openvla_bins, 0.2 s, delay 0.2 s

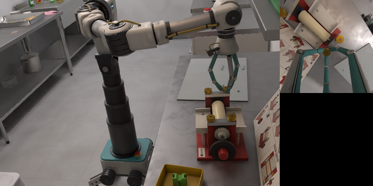R 321 -18 1141, 13 88 46, -8 -45 89, 21, tips 0 -15 199, 15 8 199, -16 9 199. Base. Camera 727, -13 -88 -46

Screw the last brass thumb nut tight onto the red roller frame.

128 128 128 139 202 167 8 128 129 128 128 128 128 129 128 128 128 128 128
